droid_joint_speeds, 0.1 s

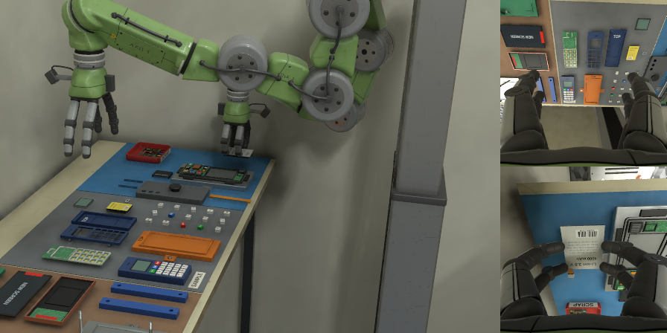R joints 14 -21 27 107 122 145 18, 362 -268 907, 1 0 -100, 0 100 0, 49, tips 18 -33 134, 18 32 134, -18 32 134, -18 -32 133. L joints 11 3 92 18 120 147 -160, 542 283 1110, 0 0 -100, 0 -100 0, 126, tips 18 74 147, 18 -74 147, -18 -74 147, -18 74 147. Torso joints 813. Base. Camera -27 1606 1616, 17 -92 -37, -98 -20 4

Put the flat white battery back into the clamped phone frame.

[-0.79, 0.16, -0.14, 0.00, -0.04, 0.05, 0.75, 0.73, 0.000, 0.011, -0.001, 0.000, -0.009, -0.008, 0.000, -0.009, -0.007, 0.000, 0.011, -0.011, 0.00, 0.00, 0.00, 0.00, 0.00, 0.00, 0.00, 0.00, 0.000, 0.000, 0.000, 0.000, 0.000, 0.000, 0.000, 0.000, 0.000, 0.000, 0.000, 0.000, 0.000, 0.000, 0.000, 0.00]
